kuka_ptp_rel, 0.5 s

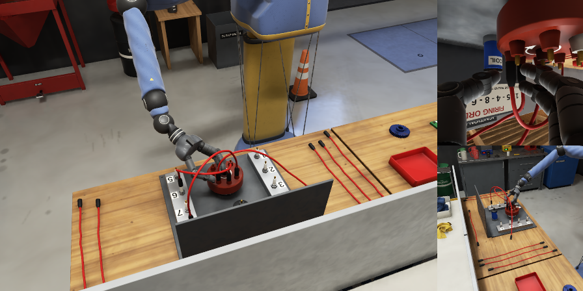R joints 85 79 -121 85 5 26 -8, 832 -641 146, 72 52 -46, -55 83 8, 29, tips 0 -27 176, 15 25 178, -15 25 178. Torso joints 832. Base. Camera 1611 -833 1003, -72 19 -67, 29 95 -4

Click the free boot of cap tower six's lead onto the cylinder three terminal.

PTP_REL {A1 2.78, A2 6.64, A3 2.06, A4 6.58, A5 -4.88, A6 -3.40, A7 -0.94}
GRIP(30.0)
